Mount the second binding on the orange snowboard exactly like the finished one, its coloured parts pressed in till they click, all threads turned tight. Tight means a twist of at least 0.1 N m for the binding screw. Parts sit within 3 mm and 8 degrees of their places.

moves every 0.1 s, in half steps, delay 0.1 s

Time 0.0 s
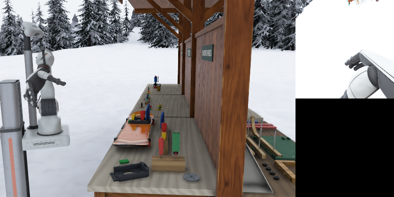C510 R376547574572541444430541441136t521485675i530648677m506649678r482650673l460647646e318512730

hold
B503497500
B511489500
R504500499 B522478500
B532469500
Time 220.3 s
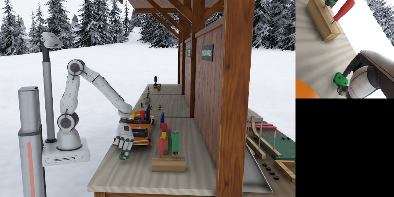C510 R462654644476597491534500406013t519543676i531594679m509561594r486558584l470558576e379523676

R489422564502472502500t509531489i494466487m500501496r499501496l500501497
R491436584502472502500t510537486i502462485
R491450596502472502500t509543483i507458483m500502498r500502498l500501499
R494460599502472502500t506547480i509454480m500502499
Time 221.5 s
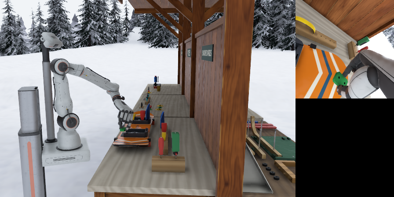C510 R458629702486597479583500444015t522542676i522594678m509564589r485561580l469559572e363523671

R494506608504470501500
R494512609502470502500
R494520608502470500500
R491528604502470500500t504548479
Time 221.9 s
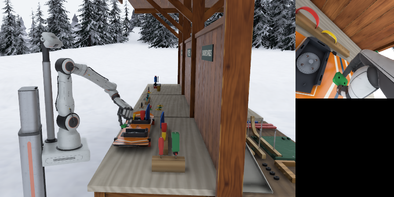C510 R456630728492597475594500467015t522542676i522594678m509564589r485561580l469559572e371523679

R488544592502470502500
R488556578502470502500
R488556551504476499500
R491544526504484499500
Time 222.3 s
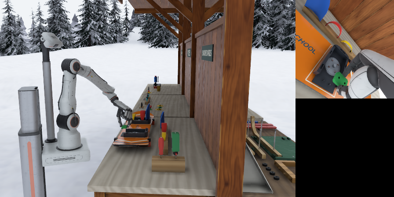C510 R454640747497596473599500489015t521542676i522594678m509564589r485561580l469559572e376524688

R494526509
hold
Rt504545481i508453480
Rt503539485i506460484m500501498r500501498l500501499
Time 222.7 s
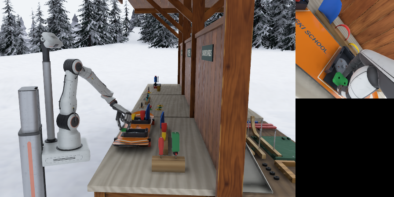C510 R453645749499597474600500493015t521542676i522594678m509564589r485561580l469559572e377524689

Rt501532489i505466488m500501497r500501497l500501498
Rt501525492i505473492
R502500498t500523493i504476493m500499500r500501499
R504500497m500499502r500500501l501499501
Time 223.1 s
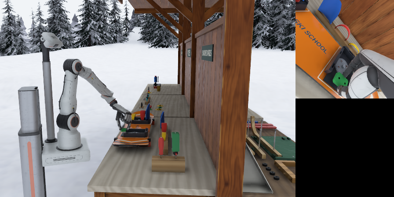C510 R453645749499597474600500493017t520541677i521594678m509565586r485562577l468561570e377524689

hold
hold
R500498498500498500500
hold
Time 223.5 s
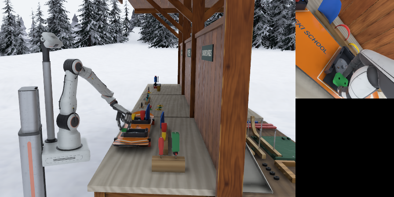C510 R454645749499597474600500493016t519541677i521594678m509564588r486561578l468560571e377524689

R500504498500502502500
R497514496502506502500
R497520496502506502500
R497518496500504502500
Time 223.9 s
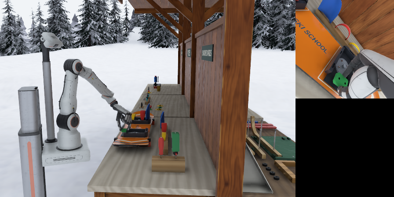C510 R454647749497597475600501492016t519541677i521594678m509564588r486561578l468560571e378524691

R500514498500502502500
R500510498
R500508498
Rt504529491i505471491m500500501r500500501l501500501
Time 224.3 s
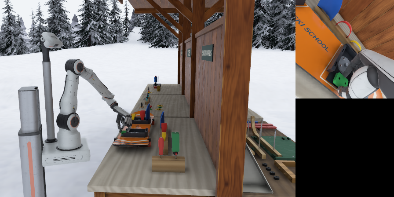C510 R454650749496597475599502490016t519541676i521594678m509564588r486561578l468560571e379525692

Rt504528491
Rt504526492i504473492
Rt505531490i505469489
Rt502516496i502484496
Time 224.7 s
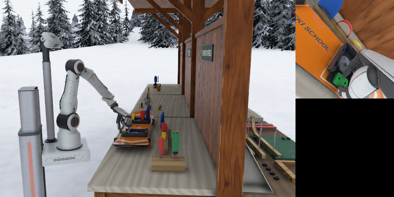C510 R454651749496597475599502490016t519542676i522594678m509564589r486561580l469560572e379525692

Rt499500500i500499500
Rt500499500i500501500
Rt500498500i500501500
Rt500498500i500501500
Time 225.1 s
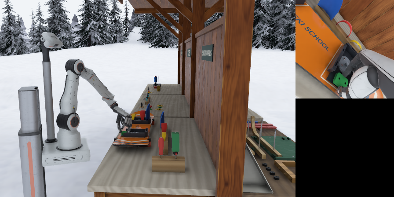C510 R453651749496597475600502490019t518540677i522597679m509564589r486561580l469560572e379525692

Rt500497500i500502500
Rt501493500i500506499m500498506r500497504l501497503
Rt502494500m500497510r500498504l500498504
Rt502496500m500497511r500497509l501497508
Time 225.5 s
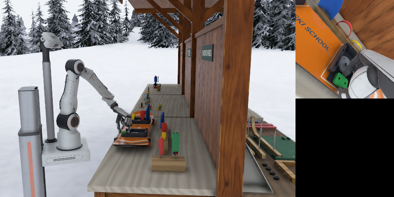C510 R453650749496597475600502490024t519535677i522599678m509563592r486559582l469558574e379525692

Rt502499500i499503500m499500509r500500506l500500505
R498490498m499501506r500499504l501499503
R493476497i499503501m500500503r500500503l501500502
R484474499i499500500m500500503r500500503l501500502
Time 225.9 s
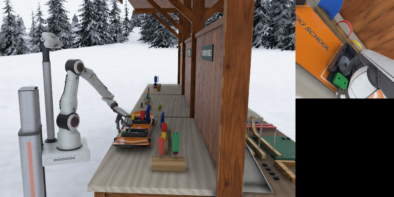C510 R453649749496597475600502490028t521533677i521603678m509562603r486558589l469556580e378524691

R468486503i500497500r500500503l500500502
R466504503r500500503l500500503
R478516501
R491524498r500499502
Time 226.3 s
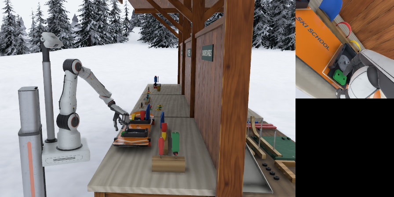C510 R448647750496597475600501490027t521533677i521602678m509561605r486558592l469556583e376524689

R495530497l501499501
R497540496i501498501
R497550495
R495552495
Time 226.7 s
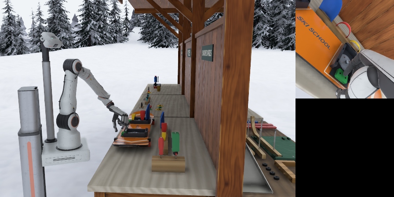C510 R447649750500597476599497490026t521533677i520600677m509561605r486557594l470555585e377524691

R493552495
R504502501500500502500t500499500i502502502
hold
R504504499
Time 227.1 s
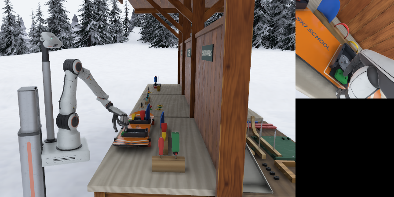C510 R448648750504597475599493489027t521532677i521600678m509561605r486557594l470555585e376524691

Ri499501500
hold
R499502496
R499500496
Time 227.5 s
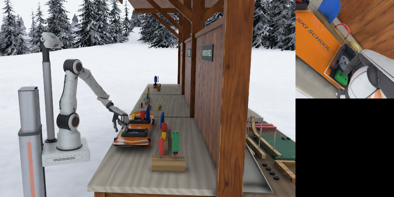C510 R448648751502597476599495490028t521532677i521601678m509561605r486557594l470555585e376524691

R499500496
R493502497i500500499
R487504497
R489510496
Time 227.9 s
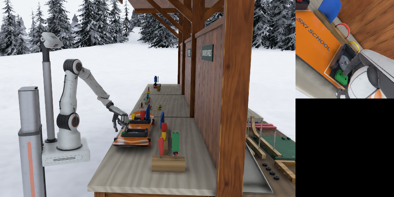C510 R447648751502597476599496489029t521532677i521603678m509561605r486557594l470555585e376524691

R493516497i500497500
R497522496i500496500
R497528496499500504500i501495500
R497534495
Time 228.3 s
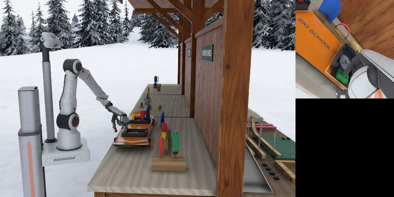C510 R447649751504597476599493489029t521532677i520604677m509561605r486557594l470555585e376524692

R497538495i502494501
R497538495
hold
Ri502494501
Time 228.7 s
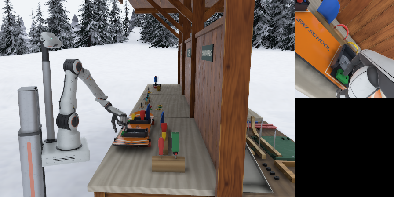C510 R447649751507597476599490489029t521532677i520603677m509561605r486557594l470555585e376524693

Ri503494501
R496538493
R496544493i503493501
R496548493
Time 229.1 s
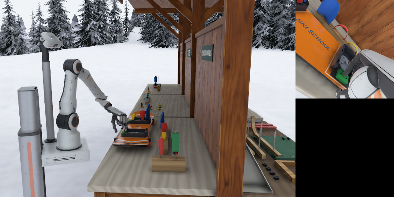C510 R447649751507597476599490489029t521532677i520603678m509561605r486557594l470555585e376524693

R497550495i504493501
R502502502500500500500
hold
Ri501497500
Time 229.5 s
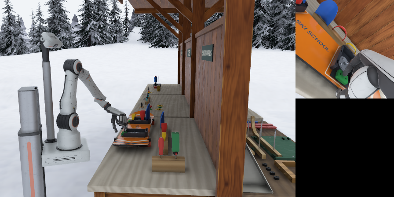C510 R447649752512596475598485488026t521532677i523598679m509561605r486557594l470555585e376525693

Ri498503500
R501504496i498504499
Ri498505499
R501500496i498506500
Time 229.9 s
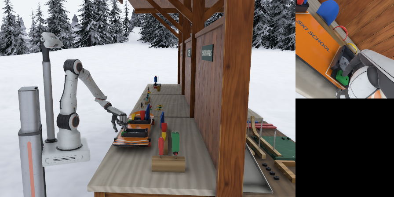C510 R447649752509597476599488489026t521532677i522598678m509561606r486557594l470555585e376525693

R502484498
R502466500i499504500
R500448500i500499500
R500444500
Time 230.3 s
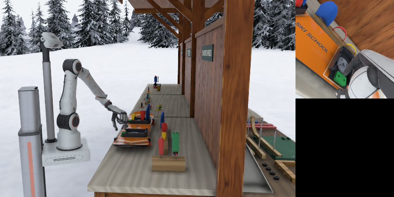C510 R447643752508597476599489489029t521532677i521603678m509561606r486557594l470555585e374524689

R500452498
R500466498
R502482498
hold
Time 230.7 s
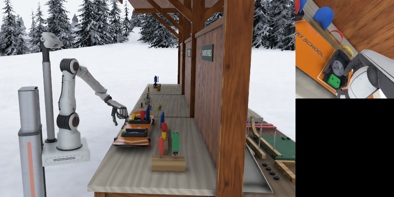C510 R447635752508597476599489489029t521532677i521602678m509561605r486557594l470555585e373523685

hold
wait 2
Rt500496500i500503500
Rt500491500i500508500
R500500498t500486500i500513500
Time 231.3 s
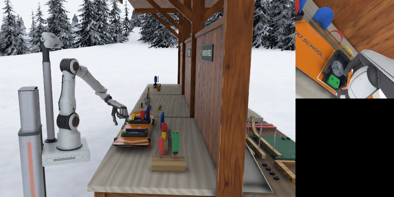C510 R447635752508597476599489489031t521530677i521604678m509561605r486557594l470555585e373523685

Rt500483500i500516500
Rt500482500i500517500
Rt500482500i500518500
Rt500482500i500518500
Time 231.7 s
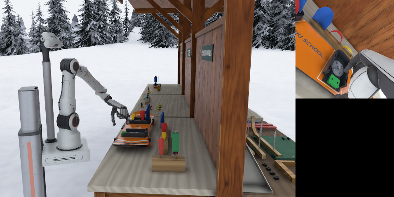C510 R447635752508597476599489489061t521510677i521624678m509561605r486557594l470555585e373523685

Rt500482500i500517500
Rt500483498i500515498
Rt501490498
hold
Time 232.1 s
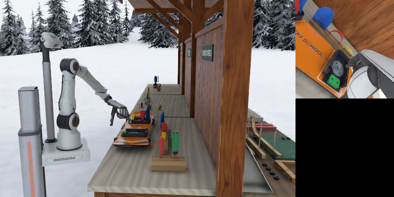C510 R447635752508597476599489489095t521487676i521646677m509561605r486557594l470555585e373523685

Rt500502501
R509500496500494500500t500504501i501499500
R521500494498486502500t500510503i500494502m500500498r500500498l500500499
R536498488498478502500t500501501i500498501m500501500r499500500l500501500
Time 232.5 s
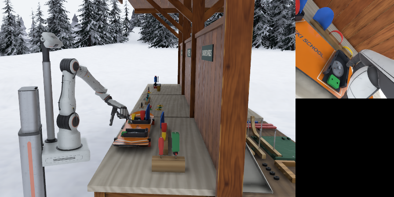C510 R449635752508597475599489492094t521488676i522647677m509561605r486557594l470555585e373523684

R548496486498470502500t500499500i500498501l500501500
R554496485498466502500m500500501r500500501l500500501
R556496484498464500500
R558494484498464500500
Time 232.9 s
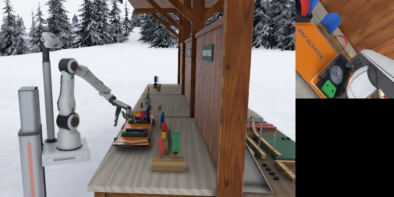C510 R458635750511596475599492511093t521488676i522644678m509562605r485557594l469556585e372523681

R558492484498464500500
R558490486498464498500
R558492484498464498500
R556492484498464500500
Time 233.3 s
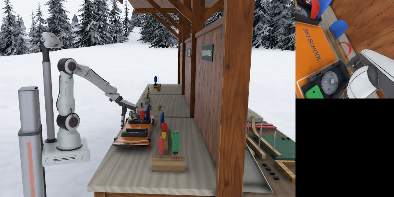C510 R471634747516596476592494538093t521488676i522644678m509562605r486557594l469555585e371523678

R558492484498464500500
R552490485500468498500
R542492487500474498500
R536494488500476498500
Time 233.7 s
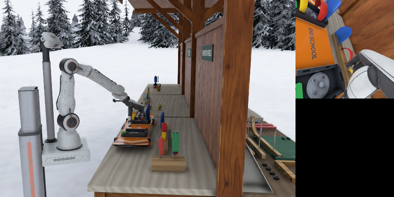C510 R485632744522595479577497563093t521488676i522644678m509562605r486557594l469555585e374523679

R536494488500478498500
R534494489500480498500
R532496489498480498500
R531496490498480498500
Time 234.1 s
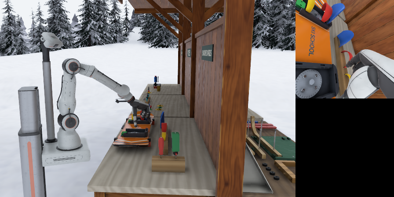C510 R491632742525595481568497574093t521488676i522644678m509562605r486557594l469555585e377523680

R532498489500480498500
R534498489500480498500
R536496488498478498500
R538498488498474498500
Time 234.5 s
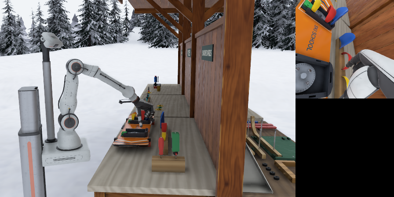C510 R499631740529594484555498583093t521488676i522644678m509562605r486557594l469555585e382524682

R546502486498470498500
R554504485498466498500
R556508484498464498500
R552516485497464496500
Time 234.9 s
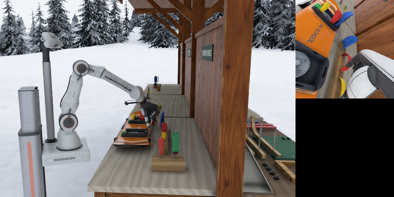C510 R510632738533594488535500594093t521488676i522644678m509562605r486557594l469555585e393526683

R548524486497466496500
R540526486497470496500
R525522491500478498500
R513514493500486498500
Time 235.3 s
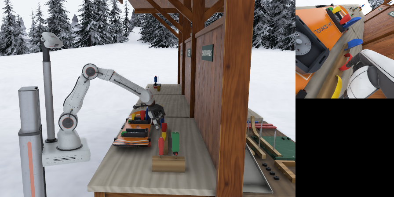C510 R521637735537593495508502600093t521488676i522644678m509562605r486557594l469555585e409533684

R503506495
R500500498
R498498500500500500500
hold
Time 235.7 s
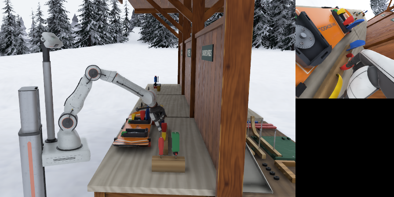C510 R523639735537593497504502600093t521488676i522644678m509562605r486557594l469555585e410533684

hold
R505516497
R513534495502502498500
R519546494502504498500
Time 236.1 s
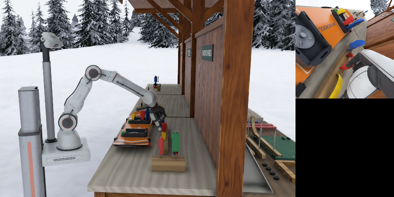C510 R524641735537593497504502600093t521488676i522644678m509562605r486557594l469555585e413535685

R517544494
R515542495
R514536497
R512528498
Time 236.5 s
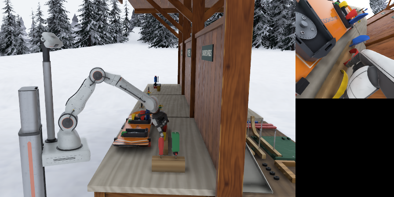C510 R527650734538593497506501600093t521488676i522644678m509562605r486557594l469555585e417538685

R508520498
R504510497
hold
hold
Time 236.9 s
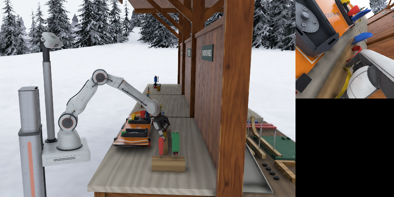C510 R530655734538592497506501600093t521488676i522644678m509562605r486557594l469555585e421540686

hold
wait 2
Rt500505500i500493500
Rt500511500i500488500
Rt500511500i500488500
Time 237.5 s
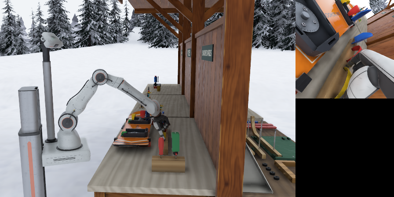C510 R530655734538592497506501600083t521494677i522636678m509562605r486557594l469555585e421540686

Rt500510500i500489500
Rt500507501i500492501m500500499r500500499l501500499
Rt501524503i501475502m500500496r500501496l501501496
Rt501542501i502459500m500500495r500500496
Rt502547499i503454498m500500495r500500496l501501496
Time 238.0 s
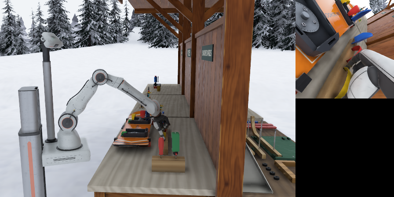C510 R530655734538592497506501600078t522498677i521632678m509562603r486557592l470556583e421540686

R498488498t502547498i503454497m500500495r500500496l501501496
R498470498m500500496r500500496
R494454501m500500496r500501496l500501497
R484446503m500500496r500501496l500500497
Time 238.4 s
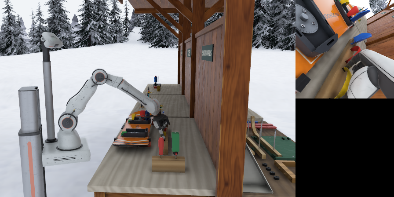C510 R529651734538592497506501600077t521499677i522632678m509562597r486557587l470557578e418538685

R462444506m500500496r500501496l500501497
R439444511m501500496r499501496l500501497
R420448517m501501496r499501497l500501497
R408456519
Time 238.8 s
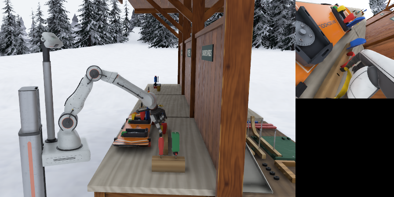C510 R522640735539592497506501600077t522499677i522632678m509562593r486558582l470558575e409533684

R400466521m500502498r500502498l500501498
R400474521498500502500
R398480519
R396486520
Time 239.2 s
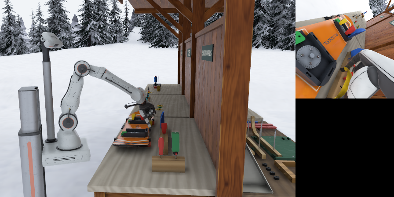C510 R499632740539592496506501600078t522499677i522632678m509564589r486560580l469560572e386524681

R396492520
R394496522
R400504521501500504500
R406516519
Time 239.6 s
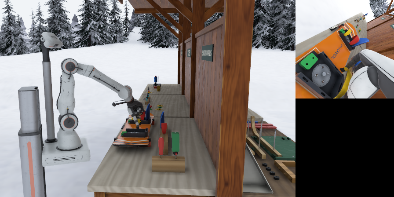C510 R479631745539592496506502600078t522499677i522632678m509564589r486560580l469560572e372523677

R421522514
R445524509
R468520505
hold
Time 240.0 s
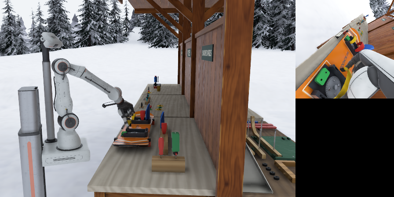C510 R462635748538592496507501600078t522499677i522632678m509564589r486560580l469560572e362523672

hold
hold
R500500498
R500502498500498500500
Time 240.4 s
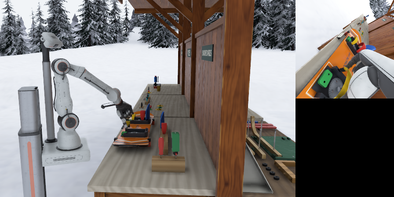C510 R460636748537593496506501600078t522499677i522632678m509564589r486560580l469560572e362523672

R500508500502496498500
R500512500501498496500
R500514498
R500512498
